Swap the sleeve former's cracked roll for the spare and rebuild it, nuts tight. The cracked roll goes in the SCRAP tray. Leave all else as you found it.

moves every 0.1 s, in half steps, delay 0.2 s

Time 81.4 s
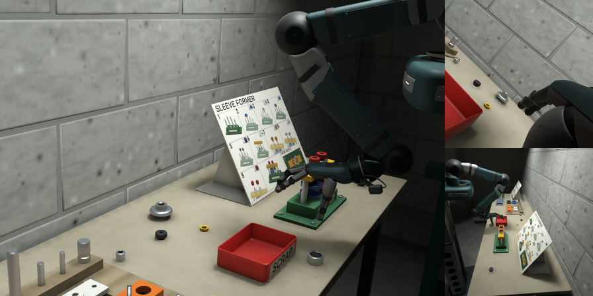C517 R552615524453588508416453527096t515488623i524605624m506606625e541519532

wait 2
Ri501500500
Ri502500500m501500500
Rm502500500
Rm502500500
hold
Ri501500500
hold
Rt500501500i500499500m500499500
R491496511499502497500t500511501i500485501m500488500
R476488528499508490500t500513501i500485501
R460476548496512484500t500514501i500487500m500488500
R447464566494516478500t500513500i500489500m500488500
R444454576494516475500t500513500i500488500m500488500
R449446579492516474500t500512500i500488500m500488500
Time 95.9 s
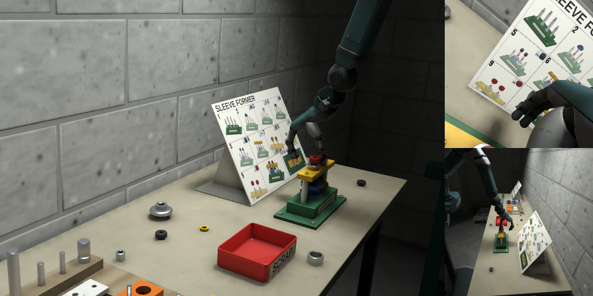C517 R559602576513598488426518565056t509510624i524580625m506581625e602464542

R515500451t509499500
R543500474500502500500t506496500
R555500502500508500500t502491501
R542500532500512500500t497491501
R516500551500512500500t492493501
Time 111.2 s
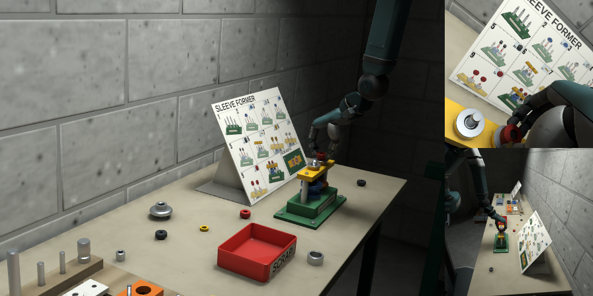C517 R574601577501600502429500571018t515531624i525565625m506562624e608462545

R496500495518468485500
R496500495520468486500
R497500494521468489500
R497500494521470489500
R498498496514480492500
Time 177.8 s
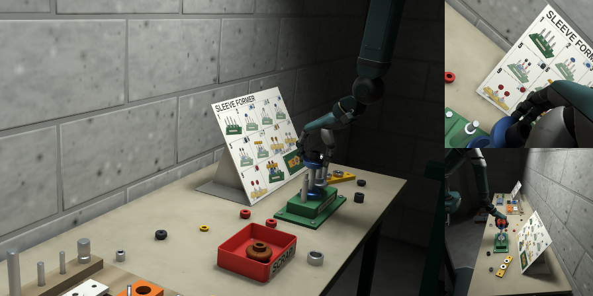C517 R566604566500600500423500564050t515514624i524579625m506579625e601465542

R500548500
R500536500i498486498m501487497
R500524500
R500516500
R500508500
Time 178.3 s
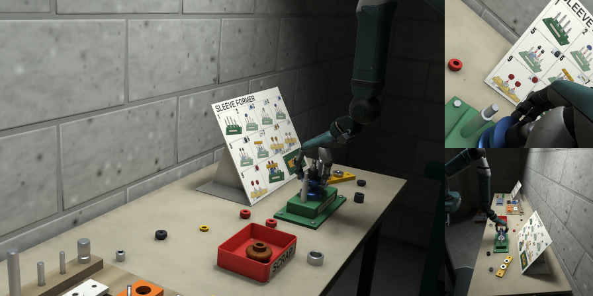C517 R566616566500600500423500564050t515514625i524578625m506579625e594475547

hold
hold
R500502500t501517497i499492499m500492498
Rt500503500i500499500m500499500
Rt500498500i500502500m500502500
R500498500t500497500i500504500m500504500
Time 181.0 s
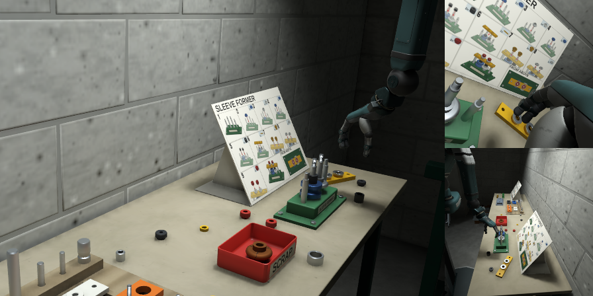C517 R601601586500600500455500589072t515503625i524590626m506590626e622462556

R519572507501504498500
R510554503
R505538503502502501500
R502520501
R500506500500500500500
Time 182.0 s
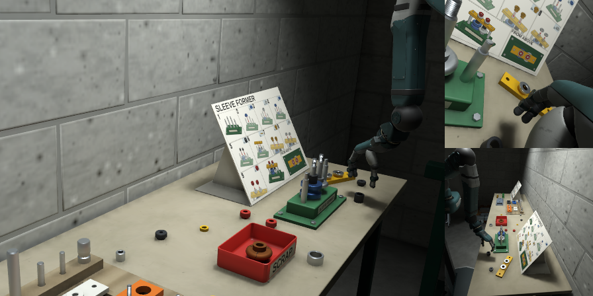C517 R608621588500600500460500592072t515503625i524590626m506590626e620480570

R499530502
R499540502t500504500i500496500m500495500
R499542502t500504500i500495500m500495500
R500540500t500504500m500495500
R500536500t500504500i500495500m500495500
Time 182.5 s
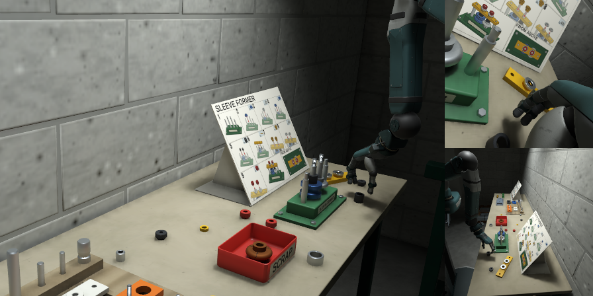C517 R607628588500600500460500592061t515508625i524585626m506583626e618488574

R500528500t500504500i500495500m500495500
R500518500t500504500i500495500m500495500
R500508500t500504500i500495500m500494500
Rt500504500i500495500m500495500
Rt500504500i500495500m500494500
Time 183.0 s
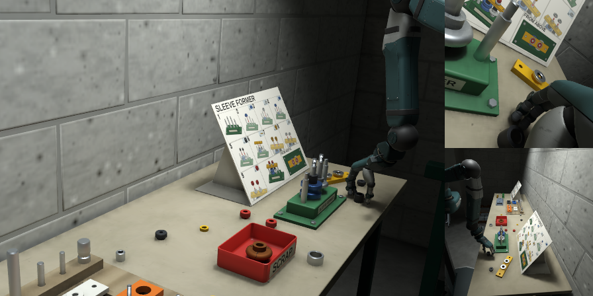C517 R607635588500600500460500592047t515514625i524577626m506575626e617495576

R500500500t500504500i500494500m500494500
Rt500505500i500494500m500494500
Rt500505500i500494500m500494500
Rt500505500i500494500m500494500
Rt500505500i500494500m500494500
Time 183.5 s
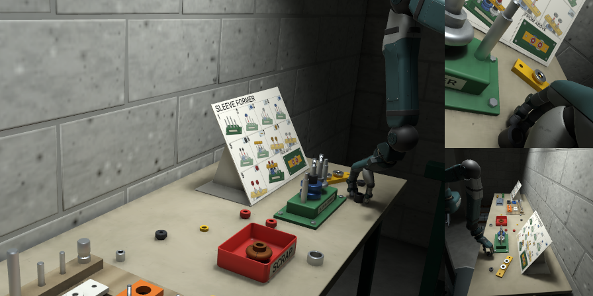C517 R607635588500600500460500592032t515520625i524568626m506566626e617495576

Rt500506500i500494500m500494500
Rt500506500i500494500m500494500
Rt500501500i500494500m500499499
Rt500506499i499497499m500497498
Rt501513497i499496498m500494497
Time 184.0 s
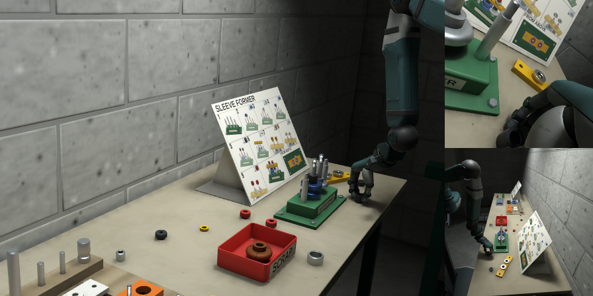C517 R607635589500600500460500592022t515524625i524561626m506561627e617495576

Rt501515496
Ri499495498
Rt501512497
Rm500493497
R500490500i499494498
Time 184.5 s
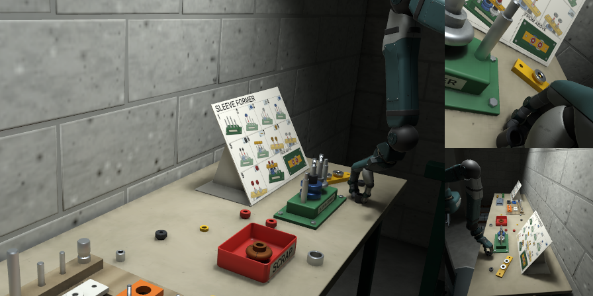C517 R607635588500600500460500592020t516526624i524561626m506561626e617495576

R500478500
R500460500
R498446499
R496426500t501514497
R490412497500498500500t501516496i498493498m499492497
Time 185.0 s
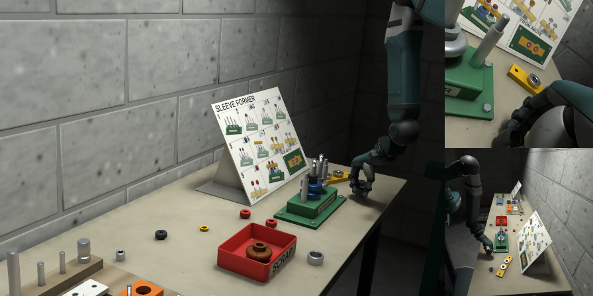C517 R607627588500600500460500592020t516526625i524561625m506560626e618487573

R482404494500494500500t501517495i498492497m499491496
R473406491500492500500
R459412487500488500500
R446420485498484499500
R432432481498480499500
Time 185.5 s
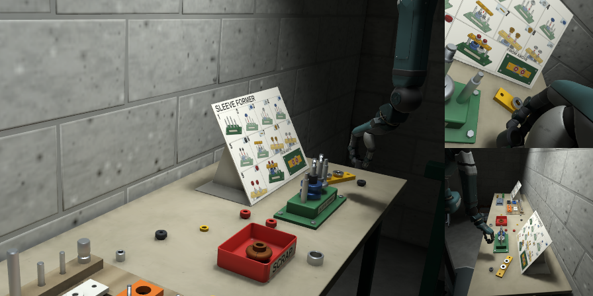C517 R603606587500600500456500590020t516526624i524561625m506560626e621467561

R421448476500478500500
R414466472500476500500
R411480470500476500500
R419492473499480502500
R434502477499484502500
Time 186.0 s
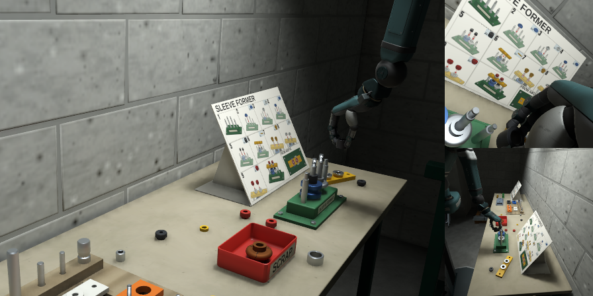C517 R585592581501600500439500580020t516526624i524561625m506560626e620454543

R457512486500490500500
R477518491500494500500
R489512496
hold
hold
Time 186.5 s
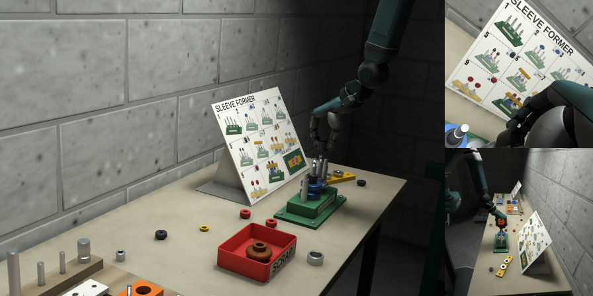C517 R573594578500600500431500573020t516526624i524561625m506560626e612457541

hold
R500510500
R500520500
R500526500
R500526500
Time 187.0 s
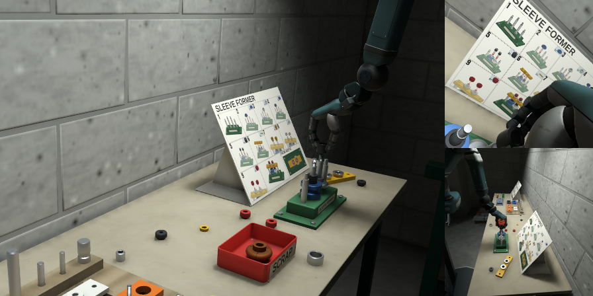C517 R573595577500600500431500573020t516526624i524561625m506560626e612457542

R500528500
R500530500t500517496m500492497
R500538500
R500544500
R500544500
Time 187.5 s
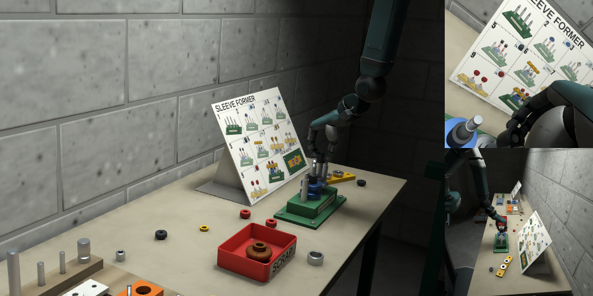C517 R573604577500600500431500573020t515526624i524561625m506560626e606465547

R500538500
R500528500
R500518500
R500508500
hold
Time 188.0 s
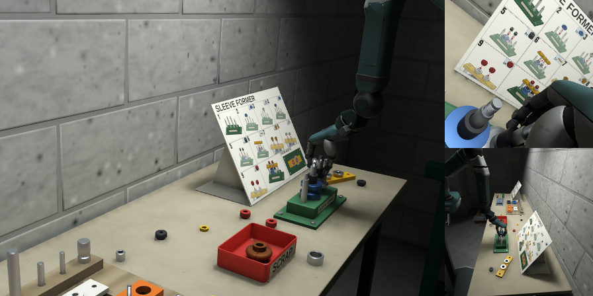C517 R573613577500600500431500573020t515526625i524561625m506560626e602473552

hold
R500502500t500509498i499496499m500496498
Rt500499500i500499500m500499500
Rt500498500i500502500m500502500
R500498500t500496500i500504500m500504500
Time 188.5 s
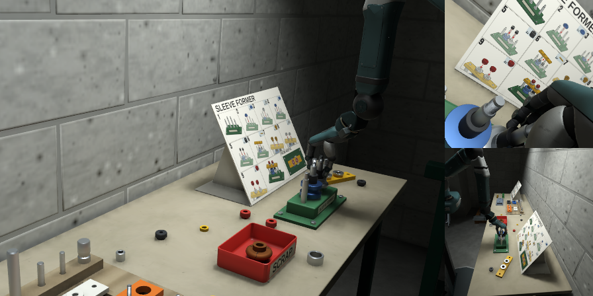C517 R573613577500600500431500573021t515525625i524561625m506560626e601473552

R500484500t500491500i500512500m500514500
R500462500t500480499i500523500m500525499
R500434500t500484500i500521500m500522500
R501416498t500491500
R502418504
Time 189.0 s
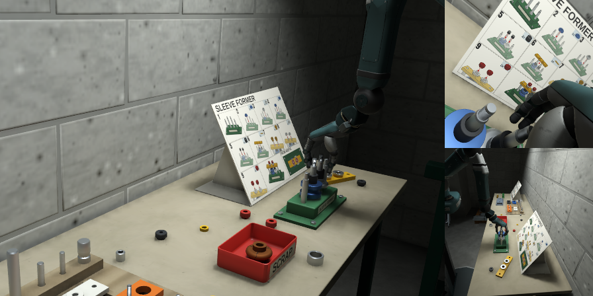C517 R573608577500600500431500573054t515510625i524579626m506580626e603470551

R506432510500502500500
R513452529501504498500
R521470547502508497500t500501500
R533486570503510495500
R543498588503512495500
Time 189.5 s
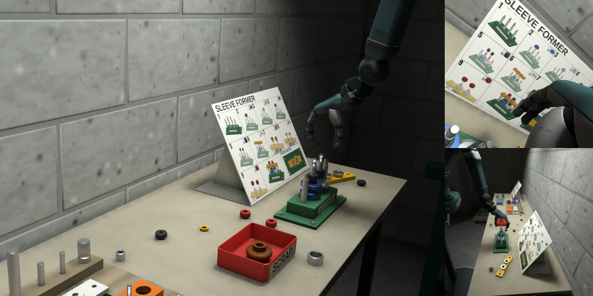C517 R575591581501600501433500574067t515505625i524587625m506588626e615455540

R549506599506514494500
R551512602506512494500
R550524600504510493500
R548536596504510493500
R545552589506508494500
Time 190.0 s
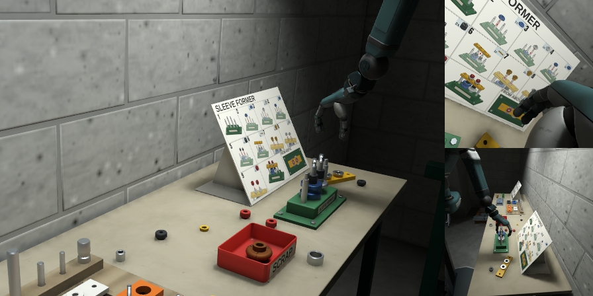C517 R586592607506600504442500581067t515506625i524587625m506588626e621459551

R541568580506506494500
R532584563505504496500
R525594548
R518594529503502499500
R511584516
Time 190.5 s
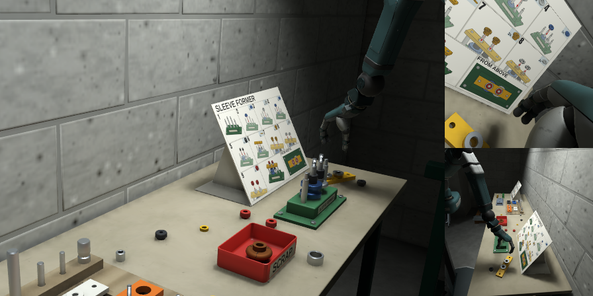C517 R595611626511599506446501584067t515506625i524587625m506588626e621477568

R505564508503500499500
R501544503
R500522500
R501506498500500500500
R501500498
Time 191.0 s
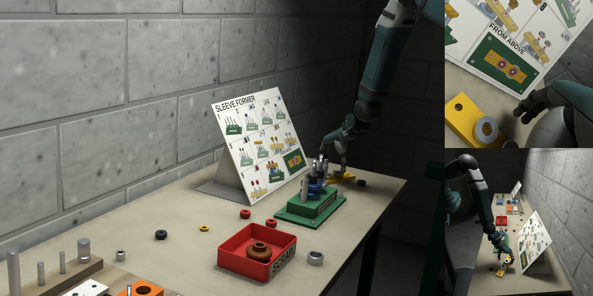C517 R596626628512599507447500585067t515506625i524587625m506588626e619490575

hold
R500502500t500503500i500495500m500495500
R498512499
R498520499t500503500i500495500m501495500
R499528502t500503500i500495500m501494500
R499530502t500503500i500495500
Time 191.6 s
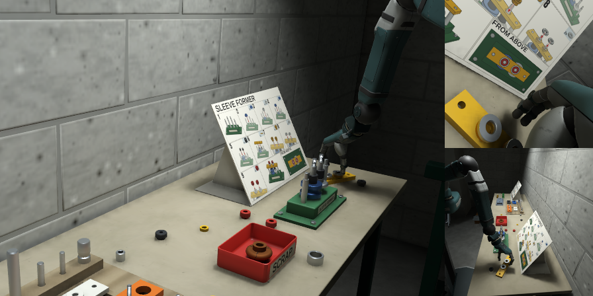C517 R596628628512599507447500585059t515509625i524582625m506583626e619492576

R500528500t500504500i500495500m500494500
R500524500t500504500i500495500m500494499
R500518500t500504500i500495500m500494500
R500514500t500504500i500495500m500494500
Rt500505500i500499500m499500500
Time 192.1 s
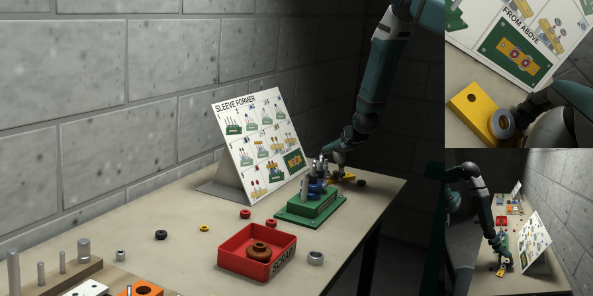C517 R596635628512599507447500585046t515514625i524575625m507575625e618498578

Rt500505500i500501500m500500499
Rt500505500
Rt500505500
Rt500506500
Rt501514497i499492499m499493498
Rt502527492i499485497m499486496
Rt504538485i498479494m499480493
hold
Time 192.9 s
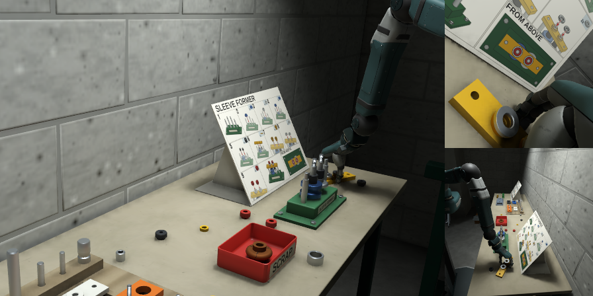C517 R596636628512599507447500585036t515523624i524573625m506573625e618499578

Rt504538485i498479494m499480493
R500498500
R500488500
R500476500
R500454500
R499436497
R497412494
R492398486500498500500
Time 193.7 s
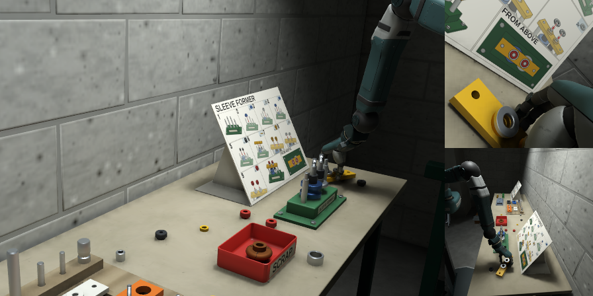C517 R596630628512599507447500585036t516522625i524573625m506573625e619492576

R488394477500496500500
R485400463500494500500
R477410449500490500500
R469420438500488500500
R465436426498486499500
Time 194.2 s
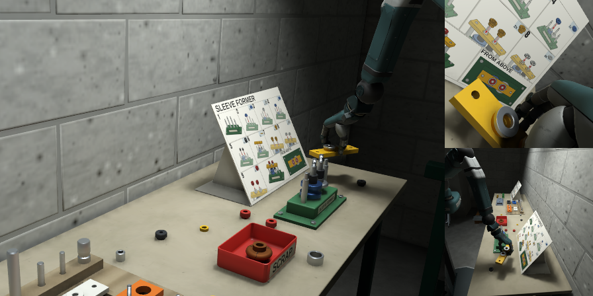C517 R593606622511599508444500583036t516522625i524573625m506573625e621470563

R461448417498484499500
R457462412500482500500
R455472408500480500500
R453484407498478499500
R454490405498478499500
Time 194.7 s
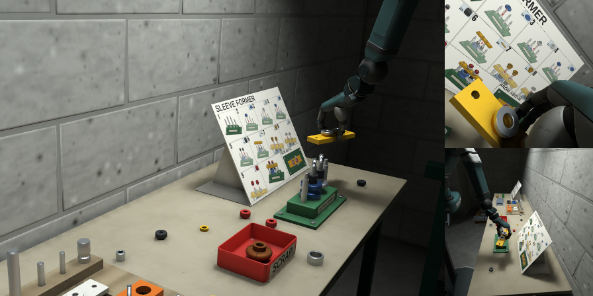C517 R584593602510599510432500574036t516522625i524573625m506573625e619458548

R454494405499478502500
R455496408499478502500
R460500418500480500500
R467504434500482500500
R477510456500488500500
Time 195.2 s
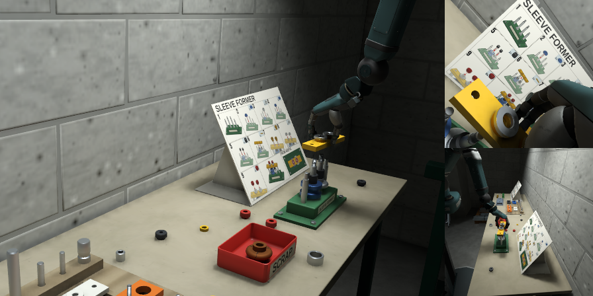C517 R573592579508599511419500559036t516522625i524573625m506573625e613455539

R486512476t502538485m500481493
R493508489
R499500495500500500500
R499494497500500500500
hold
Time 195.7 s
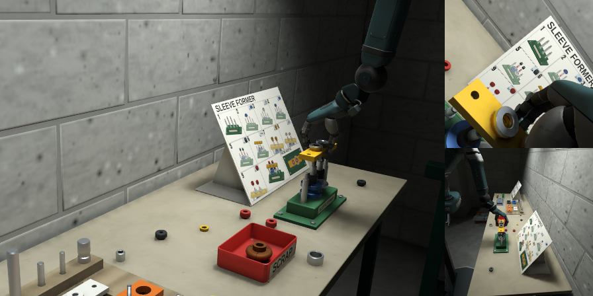C517 R569595571507599511415500553036t515522625i525573625m507573625e609457538

R500496500
R502502501498502499500
R502506501
R502512501
R502516501500502500500
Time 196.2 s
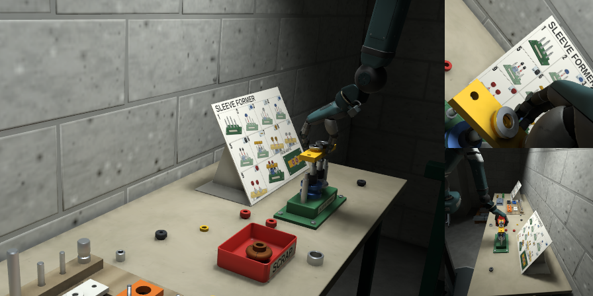C517 R570596571508599510415501553036t515522625i525573625m507573625e608458539

R500514500
R500510500
R501506498
R501504498
R500504500
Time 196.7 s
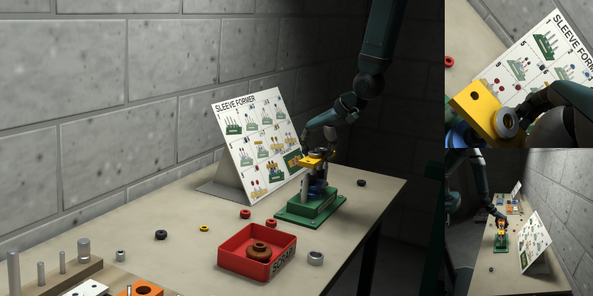C517 R569601571507599510416501554036t515522625i525573625m507573625e605461542

R500504500
R501504498
R501502498t504538485i497480495
R500504500500500500500
R500506500
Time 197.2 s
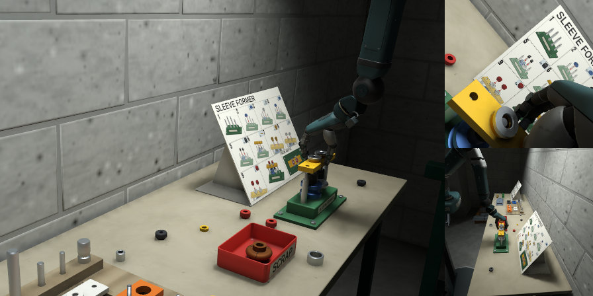C517 R570603571507599510416501554036t515522625i525573625m507573625e604463543

R500508500
R500510500
R500510500
R500508500
hold
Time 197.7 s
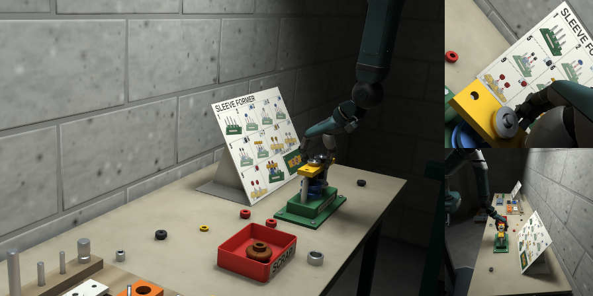C517 R570607571508599510416501554036t515522625i524573626m507573625e601467545

hold
hold
R502502501t502521495i499490498m499490497
Rt500499500i500499500m500499500
Rt500498500i500502500m500502500
